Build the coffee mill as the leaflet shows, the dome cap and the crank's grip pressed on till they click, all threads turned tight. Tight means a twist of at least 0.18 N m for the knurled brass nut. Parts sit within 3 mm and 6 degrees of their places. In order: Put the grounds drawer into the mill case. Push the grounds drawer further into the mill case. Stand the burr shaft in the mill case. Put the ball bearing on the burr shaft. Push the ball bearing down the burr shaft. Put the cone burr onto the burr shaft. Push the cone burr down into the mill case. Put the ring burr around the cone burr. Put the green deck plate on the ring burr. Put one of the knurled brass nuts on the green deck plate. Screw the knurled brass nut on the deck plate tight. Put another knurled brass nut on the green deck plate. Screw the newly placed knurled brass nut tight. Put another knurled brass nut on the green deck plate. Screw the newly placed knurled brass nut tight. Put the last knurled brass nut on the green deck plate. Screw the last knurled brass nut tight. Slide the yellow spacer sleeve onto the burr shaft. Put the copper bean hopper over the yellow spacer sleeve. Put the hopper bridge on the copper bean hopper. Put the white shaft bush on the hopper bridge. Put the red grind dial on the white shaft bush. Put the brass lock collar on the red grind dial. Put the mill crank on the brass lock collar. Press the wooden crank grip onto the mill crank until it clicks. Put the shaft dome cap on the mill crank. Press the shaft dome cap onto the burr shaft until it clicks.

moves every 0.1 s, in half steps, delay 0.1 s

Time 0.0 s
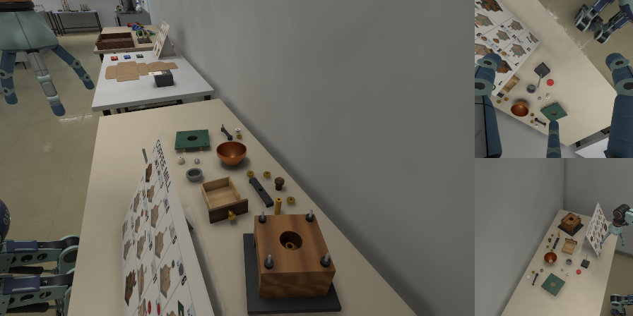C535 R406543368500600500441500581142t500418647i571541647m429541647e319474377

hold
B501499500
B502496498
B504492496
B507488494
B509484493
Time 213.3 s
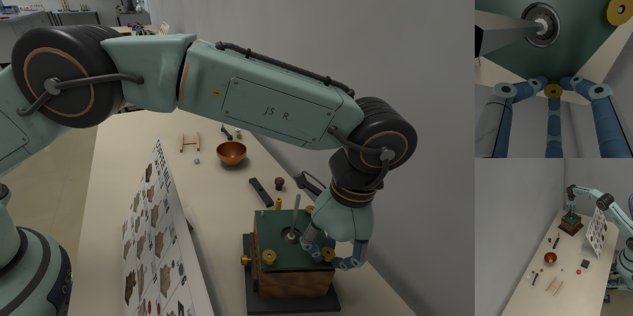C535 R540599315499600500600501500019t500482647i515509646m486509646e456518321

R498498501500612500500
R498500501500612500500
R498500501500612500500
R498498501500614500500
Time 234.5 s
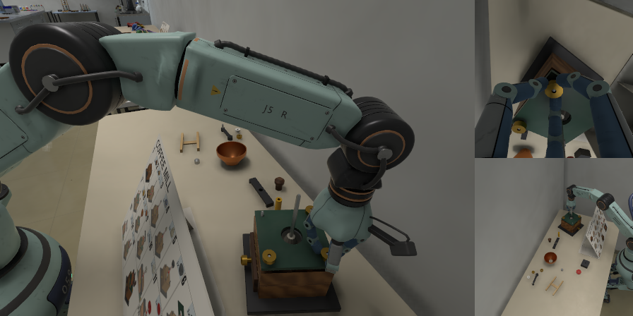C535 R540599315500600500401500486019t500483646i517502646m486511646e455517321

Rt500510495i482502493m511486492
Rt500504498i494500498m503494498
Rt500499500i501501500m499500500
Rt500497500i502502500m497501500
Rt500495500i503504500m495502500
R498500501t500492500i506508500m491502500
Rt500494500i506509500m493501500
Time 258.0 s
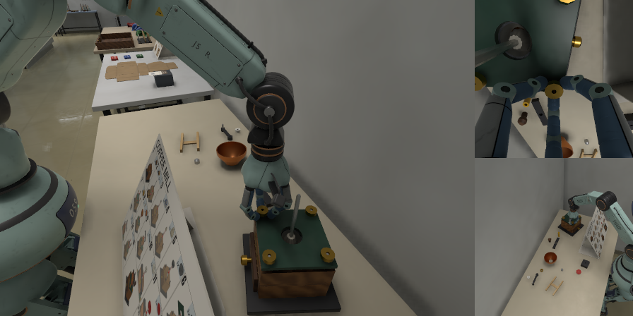C535 R512598341499600499408500540020t500482646i516509646m485508646e440488353

R500500500500600500500m512492493
R500498500500612500500i486494493
R500498500500614500500
R500498500500612500500
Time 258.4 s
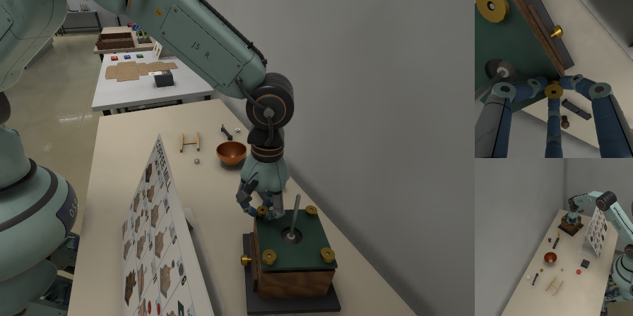C535 R512598341500600500458500591019t500482646i516508646m485509646e440488353

R500500500500612500500
R498500501500612500500
R498498501500610500500
R498498501500608500500
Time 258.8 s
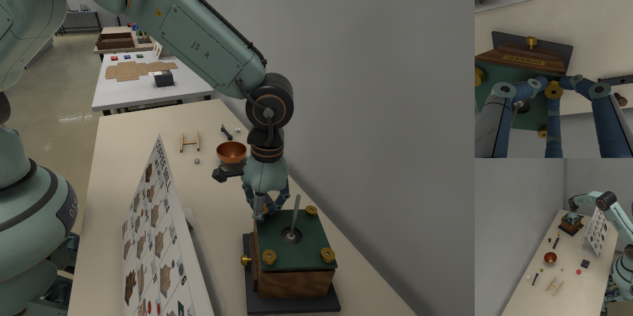C535 R512598341500600500540500592019t500482646i516508646m485508646e440488353

R498498501500612500500
R498500501500614500500
R500500500500612500500
R500498500500608500500
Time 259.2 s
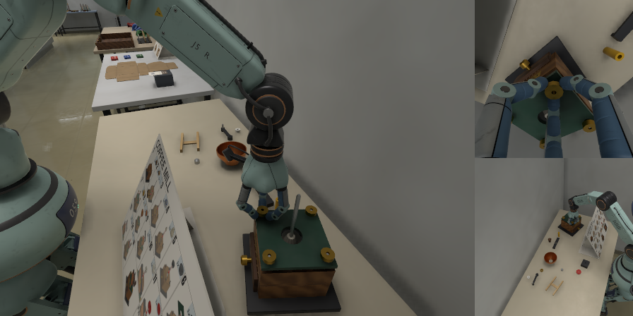C535 R512599341500600500595500532019t500482646i515508646m485509646e440488353

R498498501500610500500
R498498501500612500500
R500498500500612500500i486495493m513491492
R500500500500614500500
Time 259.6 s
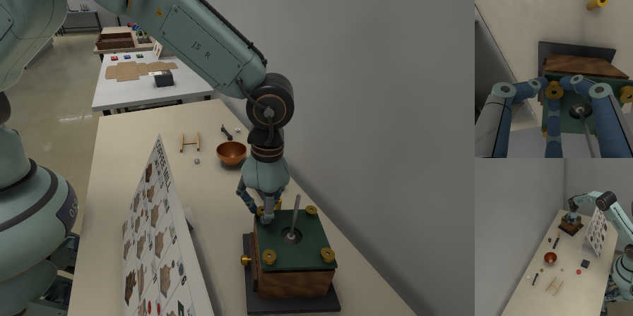C535 R512599341499600500588501452019t500482646i515509646m485509646e440488353

R501498502499612498500
R501498502499612498500
R500498500500612500500
R500498500500610500500
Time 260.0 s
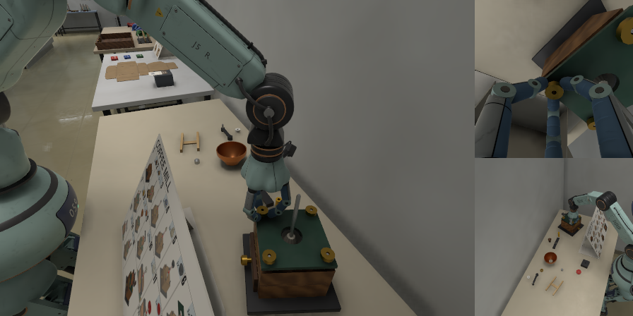C535 R512599341499600500522500402019t500482646i515509646m485508646e440488353

R500498500500610500500
R500498500499612498500
R500500500499612498500
R500498500500610500500i487493494
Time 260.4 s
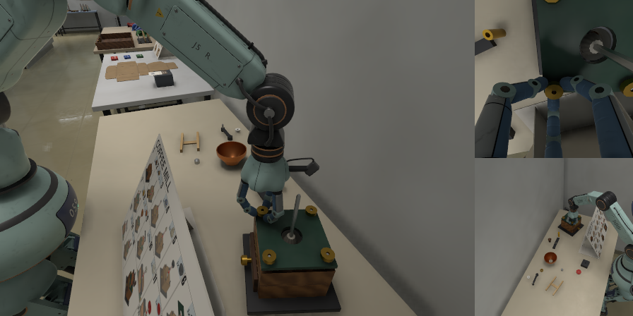C535 R512599341500600500443499418019t500482646i515509646m484508646e440488353

R500498500500610500500t500504498i493497497m507496497
R500498500500612500500t500501500i499500500m500500501
R500498500500562500500t500498500i502501500m498501500
R501500502500472500500t500496500i503502500m497501500
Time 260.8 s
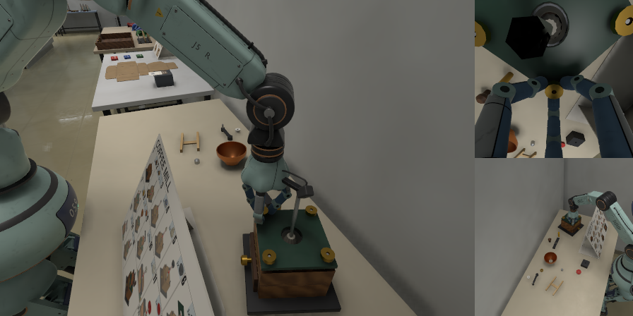C535 R512598341499600500403499478021t500481646i516509647m484509647e440488353

R501500502500410500500
R498500501500392500500t500499500
R498500501500390500500i501501500m498501500
R500500500500390500500t500499501i501501500m498502500
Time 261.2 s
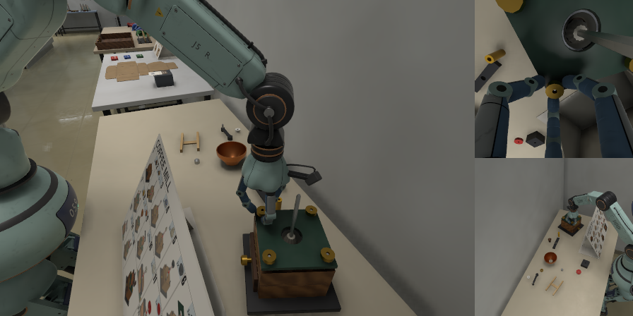C535 R512598341499600500431499428027t500478646i519511647m481510647e440488353

R500500500500390500500
R500500500500390500500i501500500
R500500500500388500500
R499500498500388500500
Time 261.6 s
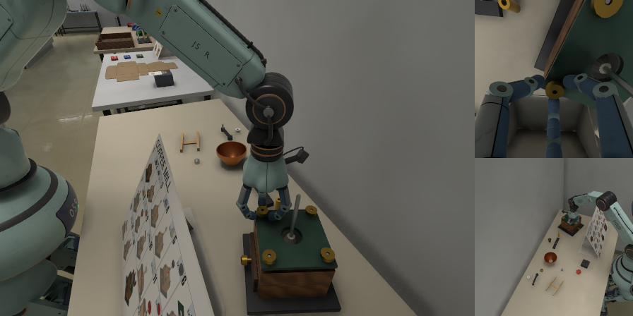C535 R512598341500600500507500400030t500477647i520512647m480512647e440488353

R499500498501388502500
R500500500501388502500
R500502500500390500500
R500500500500388500500
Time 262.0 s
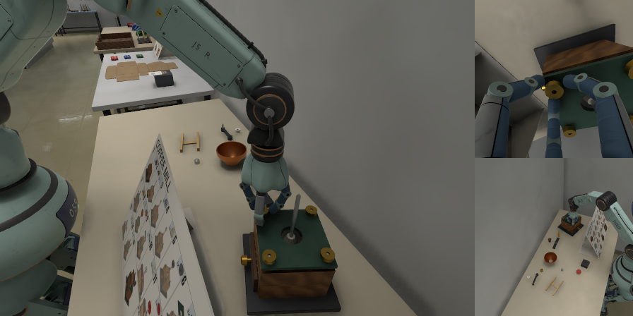C535 R512598341499600500578500438031t500477647i520512647m480512647e440488353

R500500500500388500500
R500500500500390500500
R500500500500390500500
R500500500500390500500
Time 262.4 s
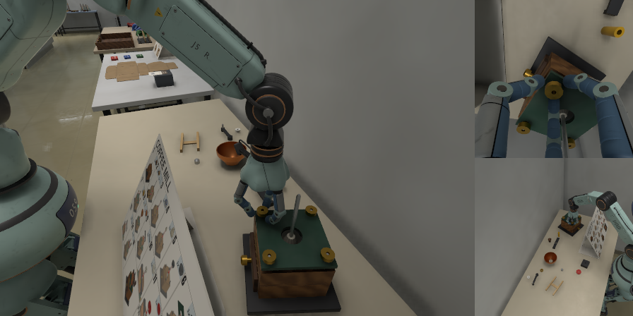C535 R512599341500600500599500517031t500477647i520512647m480512647e440488353

R500500500500388500500
R499500498500388500500
R499500498500388500500
R500500500498390501500
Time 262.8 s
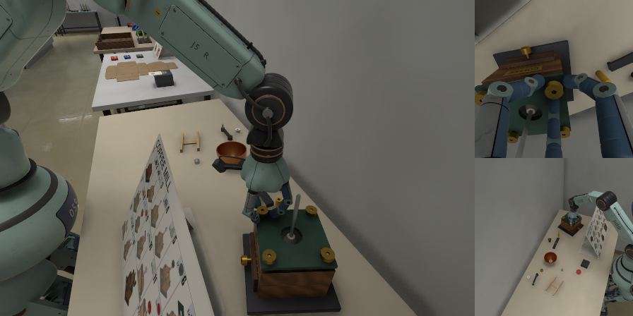C535 R512599341500600500554500584031t500477647i520512647m480512647e440488352

R501500502498390501500
R501500502500390500500
R500500500501390502500
R500500500500388500500
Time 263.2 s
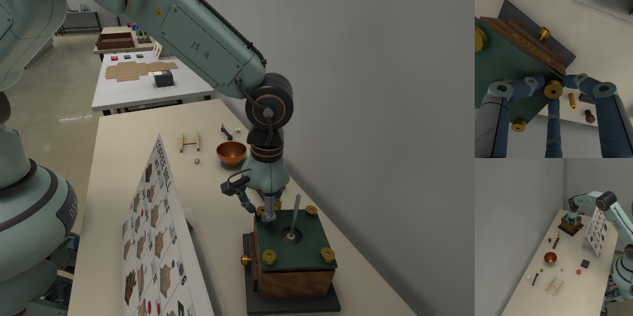C535 R512599341500600500473500596031t500477647i520512647m480512647e440488353

R502500499500390500500t500506500i496497500m505497500
R500500500500390500500
R500500500500414500500t500506500i495497500m505497500
R500500500500460500500t500501500i495497500m505497500
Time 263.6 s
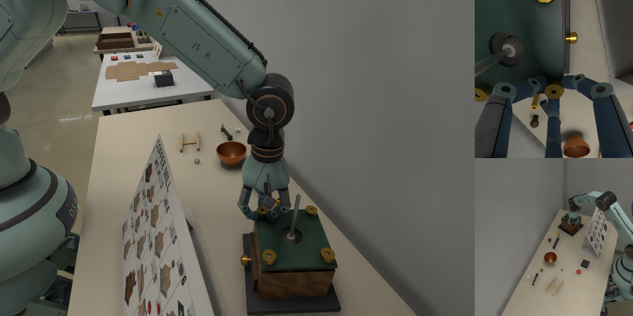C535 R512599341499600500412500547023t500481647i517510647m483510647e440488353

Rt500503499i498499499m503499499
Rt500507497i493496496m508497496
R500500500t500512495i489493493m513494493
R500500500500526500500t500513494i486491492m515493492
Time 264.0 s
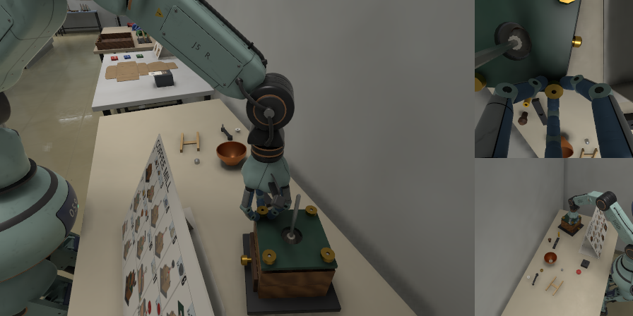C535 R512599341499600500407499538020t500482647i516509647m484508647e440488353

R500500500500570500500
R500498500500598500500
R498498501500608500500t500510495i487493493m512494493
R498498501500612500500t500512494i486492492m514493492
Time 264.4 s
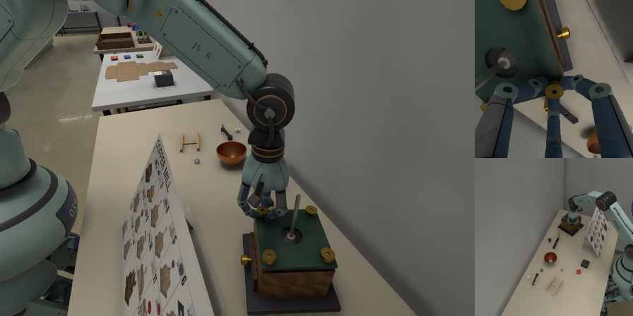C535 R512599341499600500440500580019t500483647i516509646m485508647e440488353

R498498501500612500500m514493493
R498498501500612500500
R498498501500612500500
R498498501500612500500
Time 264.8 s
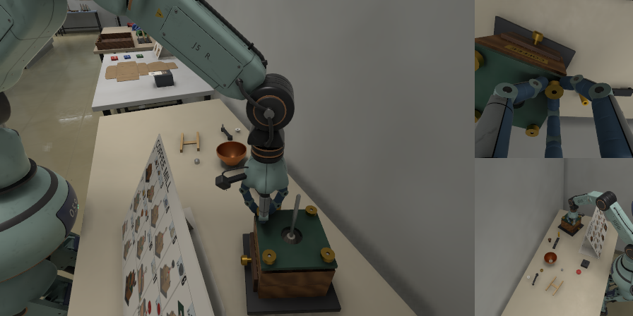C535 R512599341499600500520500598019t500483647i516509646m485508647e440488352

R498498501500610500500
R499498502500612500500
R499498502500612500500
R499498502500612500500
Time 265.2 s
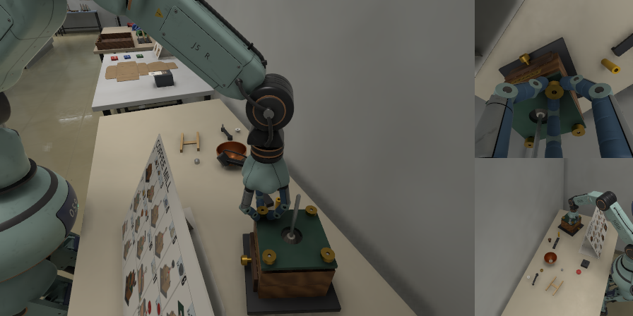C535 R512599341499600500586501551019t500483647i515509646m485508647e440488353

R501498502500610500500
R501498502500610500500
R501498502500610500500
R501498502499612498500
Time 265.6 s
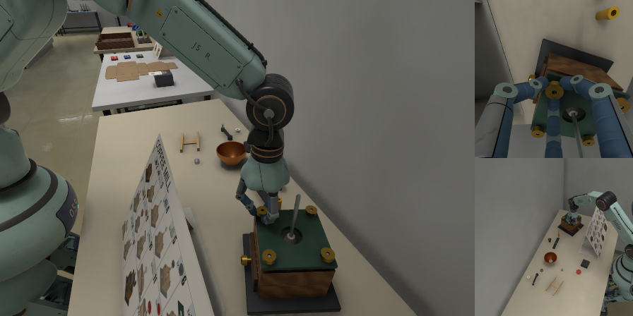C535 R512599341499600500596501471019t500483647i515509646m485508647e440488353

R501498502499614498500
R501498502500612500500
R501498502500610500500
R500498500500612500500
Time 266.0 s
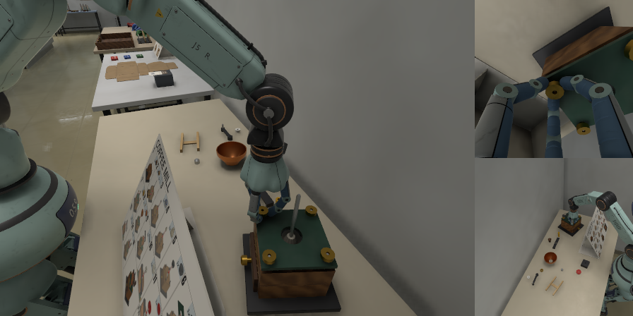C535 R512599341499600500552500415019t500483646i516509646m485509647e440488353

R502498499499612498500
R502498499499612498500
R500498500500612500500
R502498499500612500500
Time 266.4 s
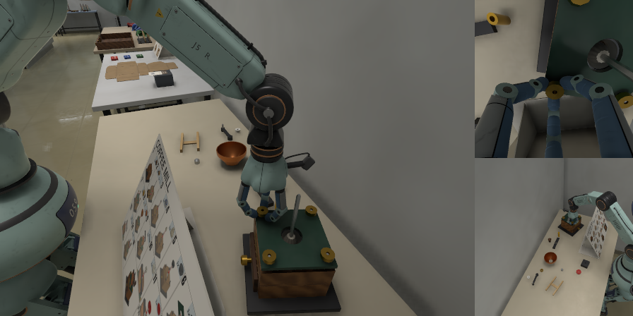C535 R512599341499600500462499408019t500483646i516509646m485509647e440488353

R502498499500612500500t500511495m514493492
R500498500499608498500t500505498i493496497m508497497
R499498498499610498500t500499500i500499500m500499500
R499498498500560500500t500498500i502501500m498501500
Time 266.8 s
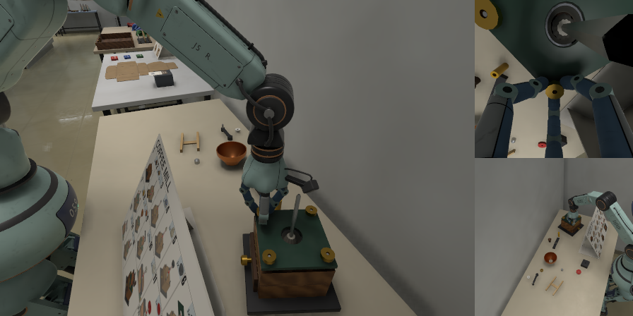C535 R512599341500600500406500467020t500483647i517509647m485509647e440488353

R500500500500474500500t500496500i503502500m496502500
R500500500500412500500t500496499i504503499m495502499
R500500500500390500500t500496500i502502500
R498500501500388500500t500498500m498501500
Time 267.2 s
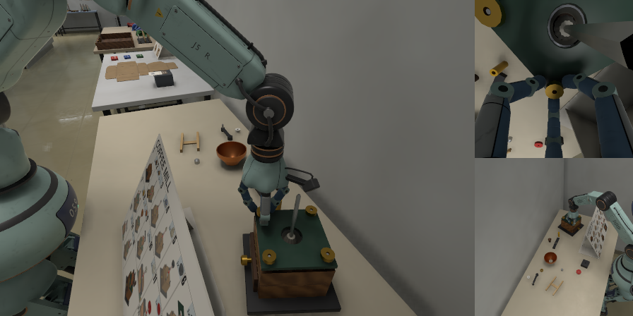C535 R512599341500600500417500445029t500478646i520511646m481511647e440488353

R498500501500388500500
R500500500500386500500
R500500500500388500500
R500500500501390502500
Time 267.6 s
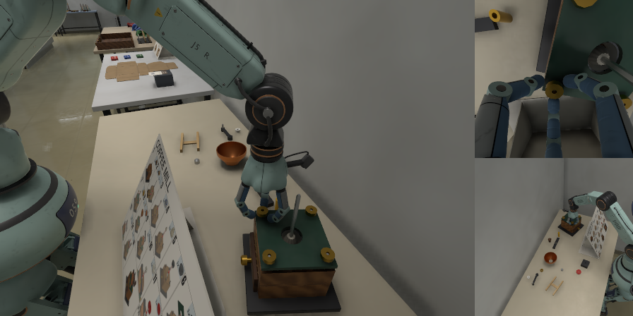C535 R512599341500600500486500401031t500477647i520512647m479512647e440488353

R500500500500388500500
R500502500500390500500
R500500500500390500500
R500500500500388500500
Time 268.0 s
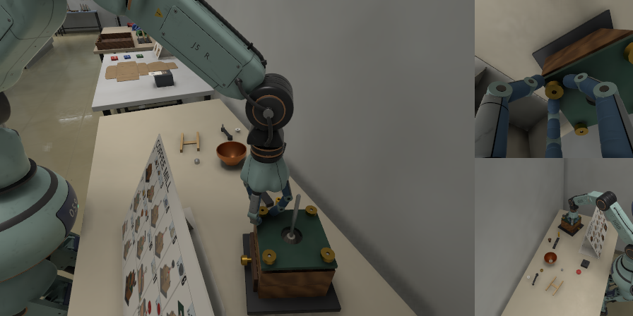C535 R512599341500600500564500423031t500477647i520512647m479512647e440488353

R500500500500390500500
R500500500500388500500
R500500500500390500500
R499500498498388501500
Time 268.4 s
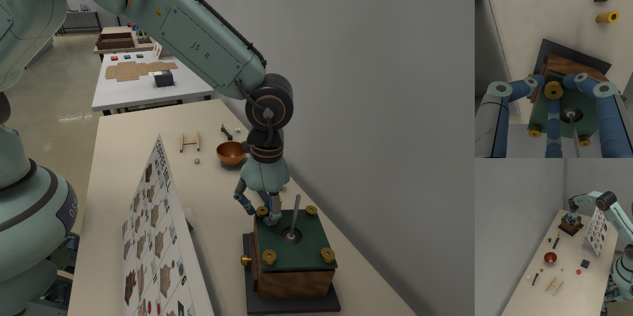C535 R512599341500600500600500495031t500477647i520512647m479512647e440488353

R499500498498388501500
R500500500501388502500
R500500500501388502500
R500500500500392500500
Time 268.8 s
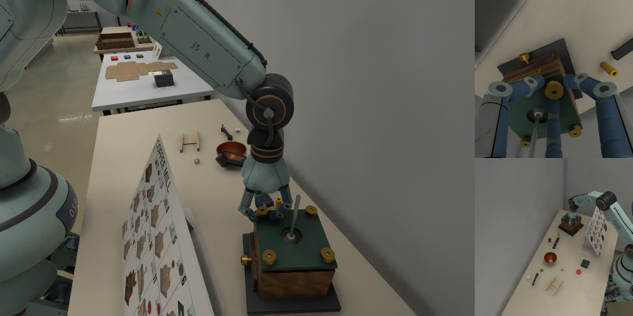C535 R512599341499600500570501572031t500477647i520512647m479512647e440488353

R500500500500390500500
R500500500500388500500
R500500500500388500500
R500500500500390500500
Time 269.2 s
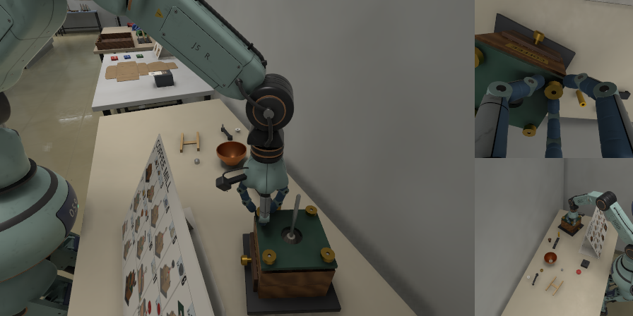C535 R512599341499600500495500600031t500477647i520512647m479512647e440488353

R502500499500388500500
R502500501500390500500t500505500i496498500m505498500
R501500502500390500500
R500500500500414500500t500505500i496497500m505497500
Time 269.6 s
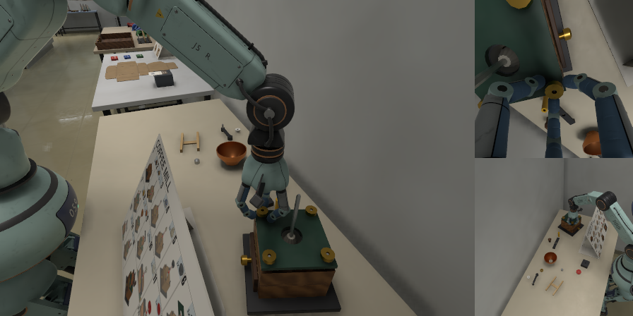C535 R512599341499600500422500563027t500479647i519511647m481511647e440488353

R500500500500458500500t500505500i495497500m505497500
Rt500501499i499499499m502499499
R500500500t500505498i494496497m507497497
Rt500509495i489493493m512494493
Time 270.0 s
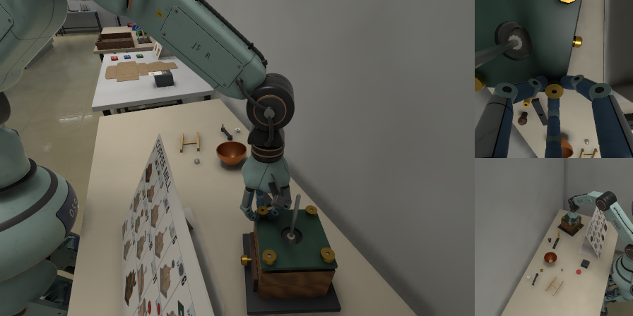C535 R512599341499600500407500538022t500482647i517510647m483509647e440488353

R500500500500526500500t500511495i486492492m515493492
R500498500500570500500
R499498498500600500500t500508496i489494494m511494494
R498498499500610500500t500507497i490495495m509495495
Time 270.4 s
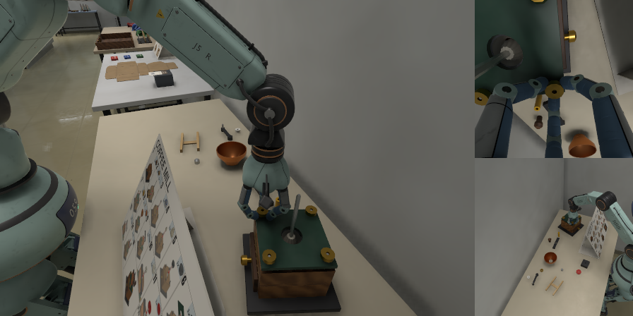C535 R512599341499600500425500566019t500483646i516509646m485509646e441488353

R498498499500612500500t500508496i488494494m511494494
R498498501500610500500t500510496i487494494m513493494
R498498501500612500500i486493493m513493493
R498498501500612500500
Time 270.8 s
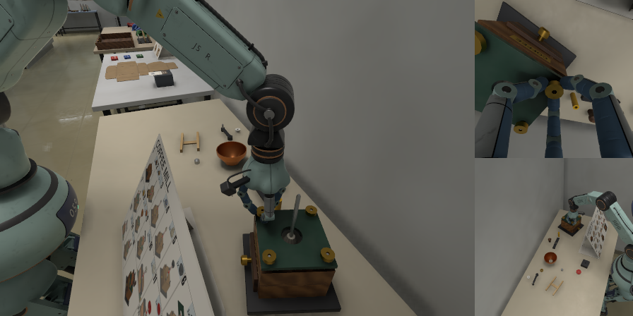C535 R512599341500600500499500600019t500483646i516509646m485509646e440488352

R498498501500610500500t500510495
R498498501500612500500
R498498501500612500500
R499498502500612500500
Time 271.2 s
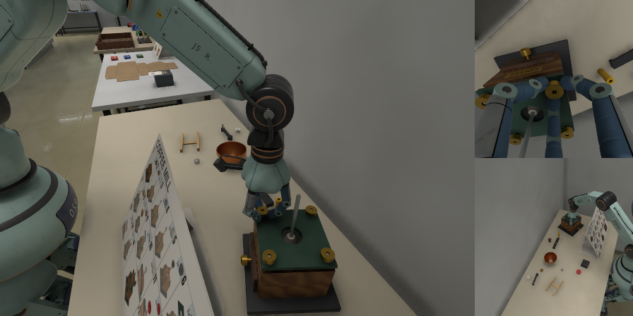C535 R512599341500600500574501567019t500483646i516509646m485509646e440488352

R499498502500610500500
R499498502500612500500
R499498502500612500500
R501498502500612500500
